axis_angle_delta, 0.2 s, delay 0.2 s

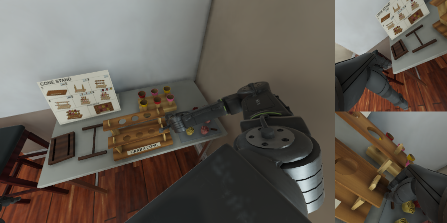R 445 -275 137, 6 1 -100, 94 -34 5, 0, tips 11 30 104, 13 47 106, 5 38 53, -8 35 47, -19 35 43. L 377 349 262, 0 0 -100, -100 0 0, 81, tips 13 10 103, 18 -89 104, 3 -89 105, -11 -90 102, -24 -88 86. Base. Head -34 52. Camera 115 -43 775, 51 -35 -78, -57 -82 0

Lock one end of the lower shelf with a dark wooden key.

right position: -0.2 -0.9 -0.1; rotation: 0.81 -0.48 0.35 0.1; gripper: 0.0; thumb: 0.6 1.3 -0.4; index: 0.2 -1.3 -0.5; middle: 0.0 -0.1 0.0; ring: 0.0 0.0 0.0; little: 0.0 0.0 0.0
left position: 0.0 0.0 0.0
base: 0.0 0.0 0.0
head: 0.2 0.0
